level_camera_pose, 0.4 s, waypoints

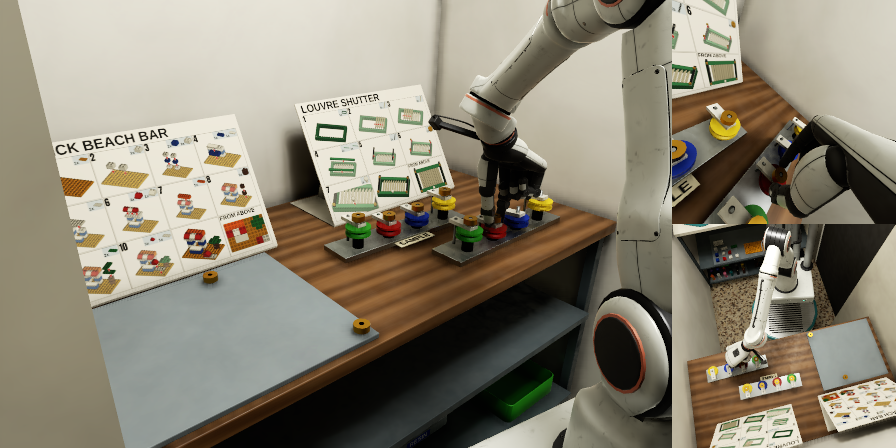R 334 437 1015, 0 100 1, 67 0 75, 16, tips 21 40 176, 22 92 179, 9 62 102, -14 58 91, -31 57 81. Base. Camera 1330, 0 41 91, 100 1 0
R584609504500600501567500575016t500500500i500500500m500500500r500500500l500500500 B500500500

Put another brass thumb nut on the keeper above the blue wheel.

R583603504500600501567500575019t500496500i500504499m499500503r500499503l500499503
